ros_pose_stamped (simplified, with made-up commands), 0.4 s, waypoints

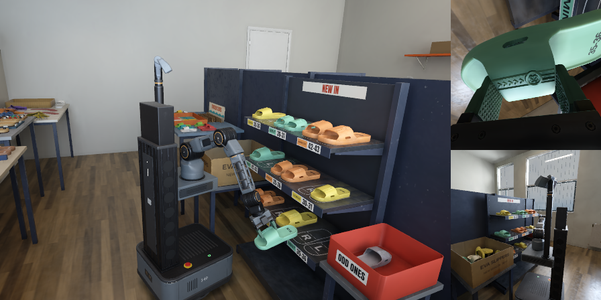R 153 -554 590, 30 -37 -88, 88 -26 41, 70. Base. Camera -833 -1420 1375, 60 75 -27, 78 -62 3
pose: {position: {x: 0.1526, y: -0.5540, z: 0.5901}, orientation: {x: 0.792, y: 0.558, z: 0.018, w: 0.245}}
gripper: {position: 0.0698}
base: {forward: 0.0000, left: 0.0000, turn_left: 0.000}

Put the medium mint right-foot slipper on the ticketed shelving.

pose: {position: {x: 0.2316, y: -0.5717, z: 0.5764}, orientation: {x: 0.796, y: 0.562, z: 0.013, w: 0.226}}
gripper: {position: 0.0602}
